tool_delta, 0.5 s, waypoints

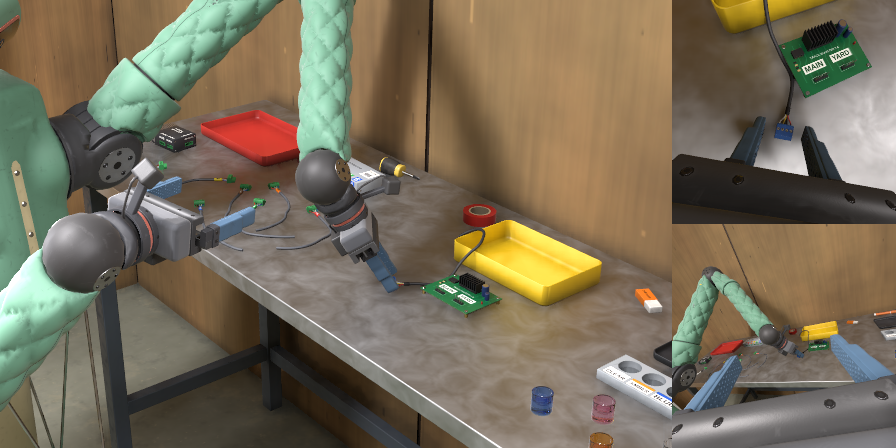R -163 567 1273, 57 7 82, 81 10 -58, 110. L 82 867 1641, 52 86 0, -1 1 -100, 46. Camera 888, 0 43 91, 100 1 0

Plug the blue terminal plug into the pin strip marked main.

R500499499500500500500 L500501502500500499500
